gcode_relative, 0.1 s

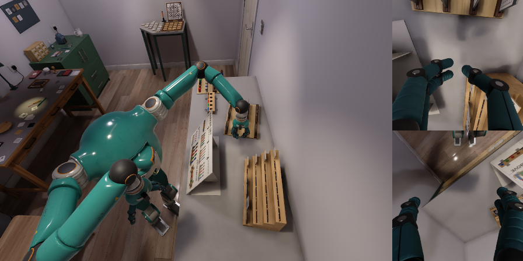R 352 -119 366, 0 0 -100, 0 100 0, 126, tips 0 -75 146, 12 74 147, -12 74 147. L 392 516 132, 5 2 -100, 91 42 5, 14, tips 0 16 146, 12 -15 147, -12 -15 147. Base. Camera 686 -172 1041, -45 48 -76, 79 61 -8

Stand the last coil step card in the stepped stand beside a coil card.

T2 G91 G1 X-15.8 Y18.5 Z-0.8 A0.1 B-0.5 C-0.2 S14.0
